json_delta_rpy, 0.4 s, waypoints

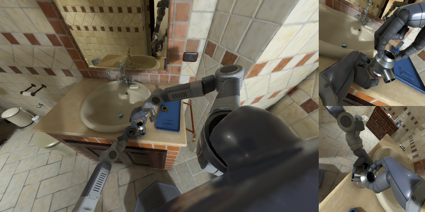R 455 -145 111, 0 0 -100, 50 86 0, 31, tips 14 23 124, 23 69 125, 6 70 125, -10 42 56, -22 41 51. L 459 -135 28, -11 -86 -50, -99 13 0, 33, tips 15 -13 124, 15 -77 125, 7 -45 63, -10 -43 56, -22 -42 51. Base. Head -35 48. Camera 98 -46 670, 55 -38 -75, -57 -82 0

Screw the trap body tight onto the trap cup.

{"right": {"position": {"x": -0.7, "y": 0.0, "z": -2.7}, "rotation": {"roll": -0.1, "pitch": 0.1, "yaw": -19.6}, "grip": 0.17, "thumb": {"thumb_x": 2.9, "thumb_y": 26.7, "thumb_z": -8.1}, "index": {"index_x": -1.6, "index_y": -12.3, "index_z": -3.1}, "middle": {"middle_x": -0.1, "middle_y": -12.8, "middle_z": -3.9}, "ring": {"ring_x": 0.1, "ring_y": 1.5, "ring_z": -0.7}, "little": {"little_x": 0.7, "little_y": -0.8, "little_z": 0.8}}, "left": {"position": {"x": 0.1, "y": 0.2, "z": 0.0}, "rotation": {"roll": 0.0, "pitch": 0.0, "yaw": 0.1}, "grip": 0.18, "thumb": {"thumb_x": 4.7, "thumb_y": -32.3, "thumb_z": -6.9}, "index": {"index_x": 4.3, "index_y": 31.2, "index_z": -9.1}, "middle": {"middle_x": 0.0, "middle_y": -0.1, "middle_z": 0.0}, "ring": {"ring_x": -0.1, "ring_y": -0.3, "ring_z": -0.2}, "little": {"little_x": 0.4, "little_y": 0.0, "little_z": 0.1}}}
